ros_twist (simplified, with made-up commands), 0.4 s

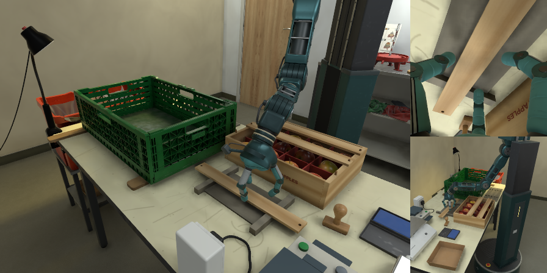R 325 419 47, 0 0 -100, -77 -64 0, 76, tips 0 -47 152, 40 23 152, -40 23 152. Base. Camera 502 1022 532, -5 -89 -45, -100 5 0

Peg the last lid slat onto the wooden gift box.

twist: {linear: {x: 0.000, y: 0.001, z: -0.038}, angular: {x: 0.00, y: 0.00, z: 0.00}}
gripper: {position: 0.077}
thumb: {thumb_x: 0.000, thumb_y: 0.000, thumb_z: 0.000}
index: {index_x: 0.000, index_y: 0.000, index_z: 0.000}
middle: {middle_x: 0.000, middle_y: 0.000, middle_z: 0.000}
cmd_vel: {linear: {x: 0.000, y: 0.000}, angular: {z: 0.000}}
